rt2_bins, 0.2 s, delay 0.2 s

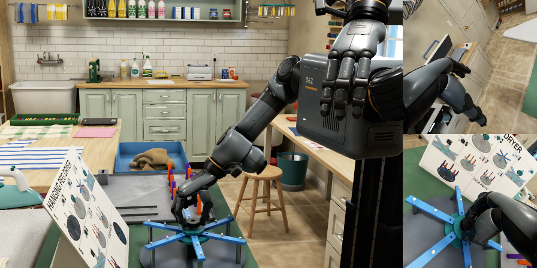R 474 -22 101, -1 3 -100, 97 -23 -2, 30, tips 16 23 124, 26 70 124, 6 69 124, -13 42 57. L 362 398 480, -1 0 -100, -73 -69 0, 96, tips 17 13 122, 29 -106 123, 6 -107 125, -18 -107 121. Base. Camera 808 1005 605, -32 -92 -24, -95 32 2

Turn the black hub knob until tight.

0 128 127 126 128 128 128 214 126 120 130 129 133 129 128 131 129 128 129 128 128 128 128 128 128 128 0 128 128 128 128 128 128 128 128 128 128 128 128 128 128 128
